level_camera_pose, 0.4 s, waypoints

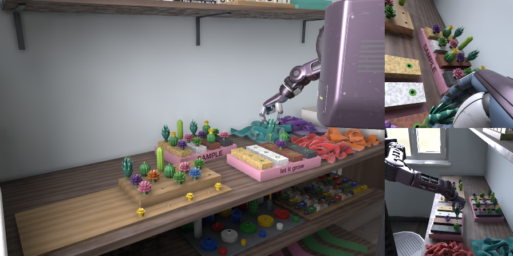R 299 297 1188, 0 100 0, -95 0 31, 26, tips 12 19 104, 20 57 105, 5 58 105, -8 34 48, -18 35 43. Base. Camera 1227, -1 26 97, 100 2 0
R575574547500600500405500531026t500500500i500500500m500500500r500500500l500500500 B500500500

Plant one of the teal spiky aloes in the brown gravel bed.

R575575547500600500405500531011t501516496i499492498m500492497l501499501
